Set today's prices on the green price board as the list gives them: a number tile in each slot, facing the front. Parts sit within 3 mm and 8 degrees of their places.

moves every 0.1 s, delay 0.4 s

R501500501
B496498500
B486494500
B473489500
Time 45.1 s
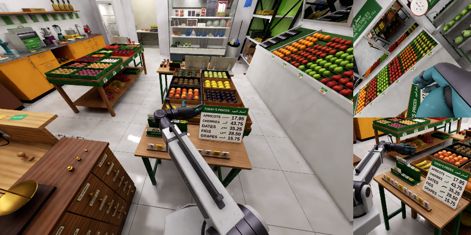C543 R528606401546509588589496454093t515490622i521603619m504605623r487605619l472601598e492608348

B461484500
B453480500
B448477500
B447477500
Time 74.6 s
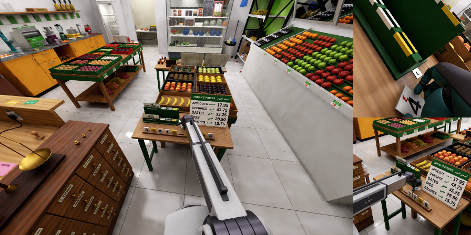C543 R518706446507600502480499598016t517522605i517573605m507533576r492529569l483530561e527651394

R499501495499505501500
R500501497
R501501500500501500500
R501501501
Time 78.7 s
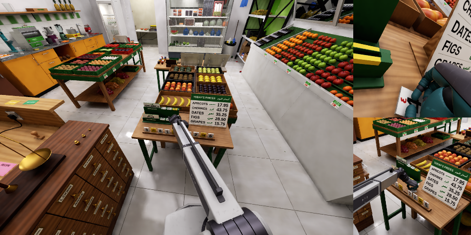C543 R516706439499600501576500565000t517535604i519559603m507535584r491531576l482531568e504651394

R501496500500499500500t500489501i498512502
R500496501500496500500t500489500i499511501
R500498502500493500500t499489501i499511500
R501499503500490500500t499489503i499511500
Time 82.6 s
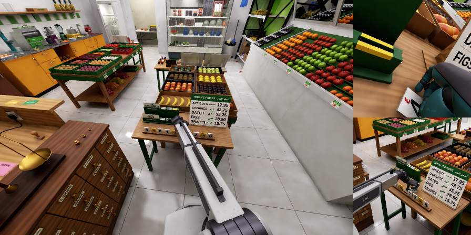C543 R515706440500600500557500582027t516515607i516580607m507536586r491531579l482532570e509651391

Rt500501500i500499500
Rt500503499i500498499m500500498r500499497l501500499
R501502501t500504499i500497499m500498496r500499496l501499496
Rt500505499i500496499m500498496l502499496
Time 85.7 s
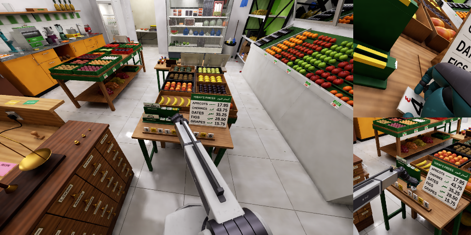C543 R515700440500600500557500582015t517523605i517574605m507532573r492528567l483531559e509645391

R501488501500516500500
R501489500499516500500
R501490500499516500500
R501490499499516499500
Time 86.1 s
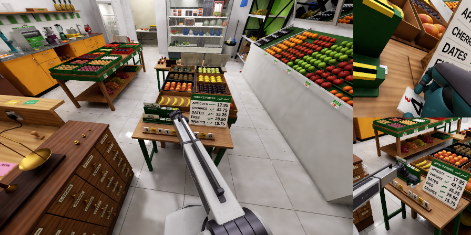C543 R515694440499600500568500574015t517523605i517574605m507532573r492528567l483531559e505639394

R500490498500517499500
R500491497500516500500
R500493495499515500500
R500495493499515500500
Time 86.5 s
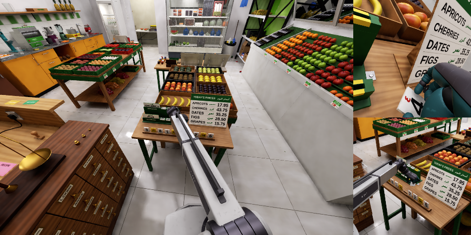C543 R515688440499600500585501552015t517523605i517574605m507532573r492528567l483531559e501635398

R500496492499516500500
R499497491499516500500
R498498489500516500500
R498499486500516500500
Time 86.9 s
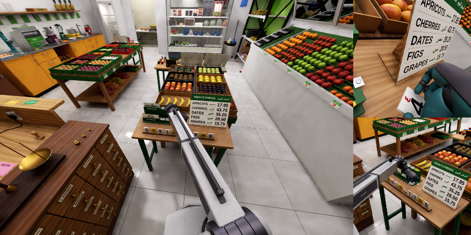C543 R515684438500600500595500530015t517523605i517574605m507532573r492528567l483531559e497632402

R499499484499515500500
R498500482499511500500
R498501480499506500500
R499505483
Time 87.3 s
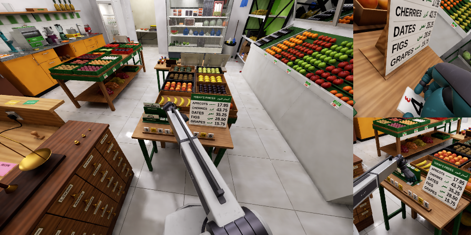C543 R514683433500600500600500506015t517523605i517574605m507532573r492528567l483531559e494631405

R499509488
R500510494
R501508499
R501504501
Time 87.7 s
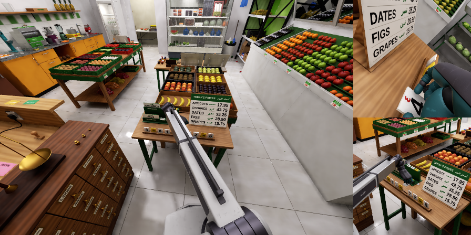C543 R513683425500600500599500489015t517523605i517574605m507532573r492528567l483531559e493631401

hold
R501500500
hold
hold
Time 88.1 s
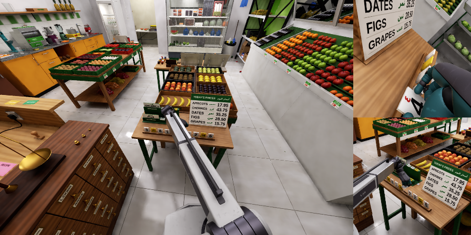C543 R512686422500600500599500489015t517523605i517574605m507532573r492528567l483531559e493634398

R501505500
R501510500500501500500
R501513501
R501514501
R501515500
R501514500
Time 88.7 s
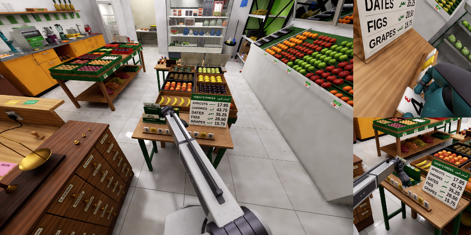C543 R512688422500600500599500489015t517523605i517574605m507532573r492528567l483531559e493635398

R501512500
R501510500
R501506500
R501502500501500501500
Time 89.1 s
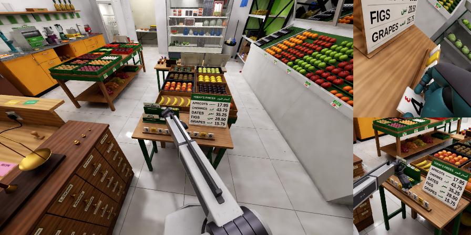C543 R512694422500600500599500488015t517523605i517574605m507532573r492528567l483531559e492641399

hold
hold
R501500501
R501501501499500499500
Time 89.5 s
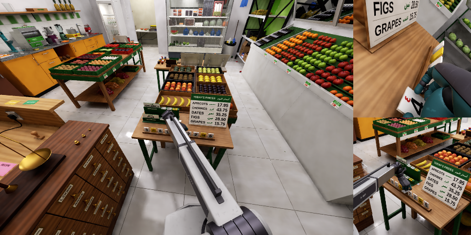C543 R512698422500600500599500488015t517523605i517574605m507532573r492528567l483531559e492645399

R501503501
R501504501
R501505501
R501504500
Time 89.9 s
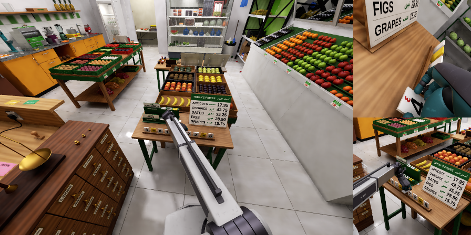C543 R512699422499600501599501488015t517523605i517574605m507532573r492528567l483531559e493644398

R501504500
hold
R501499500
hold
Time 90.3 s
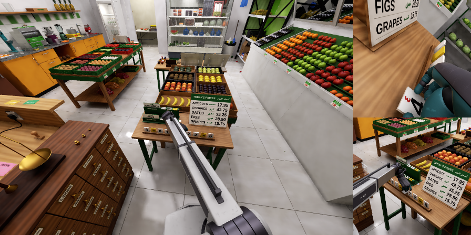C543 R512700422500600500599500488015t517523605i517574605m507532573r492528567l483531559e492646399

hold
hold
hold
hold
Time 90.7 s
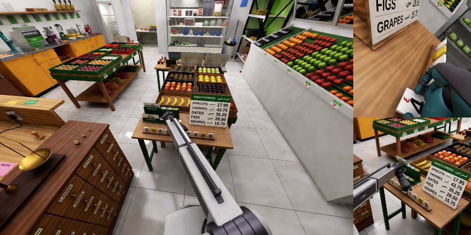C543 R512701422500600500599499488015t517523605i517574605m507532573r492528567l483531559e492647399

Rt500503499i501496499
Rt500501500i500499500r500500499l501500500
Rt500499500i500501500r499500500l501500500
Rr499500500l500500501
Ri500502500r500500499l500500501
Rt500498501r500500499
Rt499497502i499504500
Rt499494502i499505502m500501504r500501503l500500502
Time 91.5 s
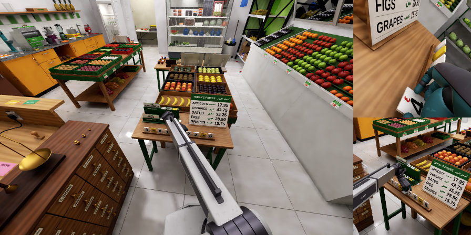C543 R512701422500600500599500488015t517523605i517574605m507532573r492528567l483531559e492647399

Rm500502508r500502505l499501505
Rm500503509r500502505l500501508
Rm500503508r500502505l500501505
Rm500502506r500501503
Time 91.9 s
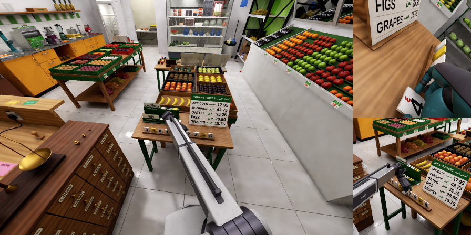C543 R512701422500600500599500488019t517520606i516577605m507532573r492528568l483531559e492647399

Rr500501503l500500505
Rm499500503r500500503l500500505
Rl500501502
R501499501m500500501l500501502
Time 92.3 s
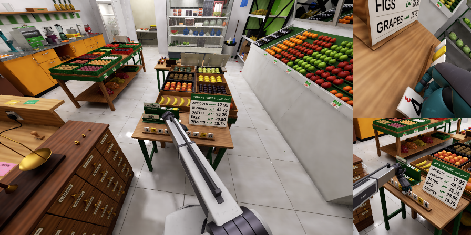C543 R512701422500600500599500488027t516516607i516580607m507536583r492531574l482532565e492647399

R501491502
R502481503
R502469502
R501462501499499501500
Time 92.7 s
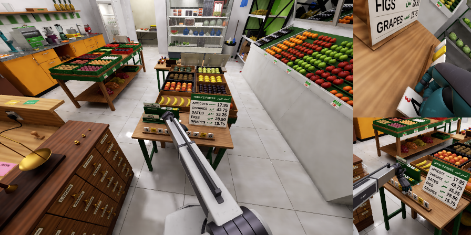C543 R512701422500600500599500488027t516516607i516580607m506536587r492531578l482532569e492647399

R501472501496495503500
R502487502492491506500
R503495503490488508500
R503498503489487508500
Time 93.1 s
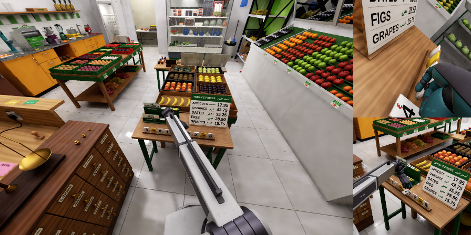C543 R513691423500600500599500488027t516516607i516580607m507536587r492531578l482532570e493640400

R502499502490487508500
R501499502491487508500
R502499502491486509500
R502499502492486509500
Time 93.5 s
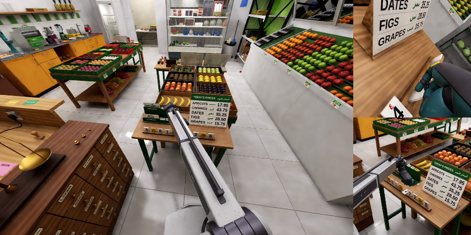C543 R513685423492599487600508502027t516516607i516580607m507536587r492531578l482532570e496631401

R502499502492486509500
R501500502492486509500
R501500502493486509500
R501500502494485509500
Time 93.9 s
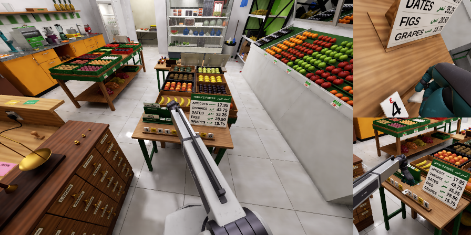C543 R513684423484594470595522520027t516516607i516580607m507536587r492531578l482532570e501629405

R502499502495485509500
R502499502495485509500
R501500501495485509500
R500500501495485509500
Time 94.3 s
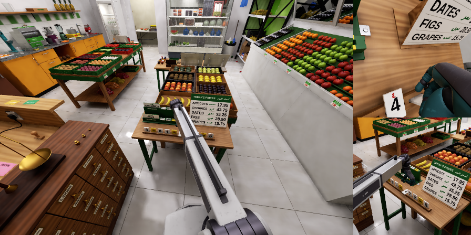C543 R513684423480588456585538537027t516516607i516580607m507536587r492531578l482532570e506628408

R501499502496485509500
R501499502497485509500
R501500501497485509500
R500500501497485509500
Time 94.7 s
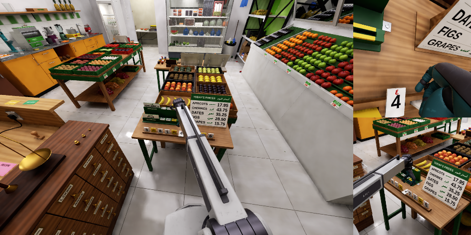C543 R513684423480582446571550550027t516516607i516580607m507536587r492531578l482532570e510627410

R500499501498484510500
R501499501499484510500
R501499501499485509500
R500499501500484509500
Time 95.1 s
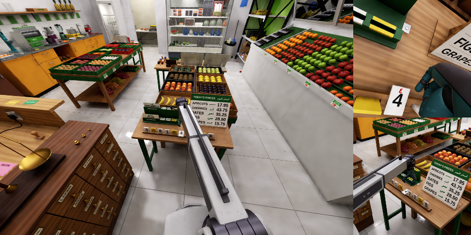C543 R513684424484575436548562562027t516516607i516580607m507536587r492531578l482532570e515627412

R500499501500484509500
R500499501501485509500
R500500501501485509500
R501499501502484509500
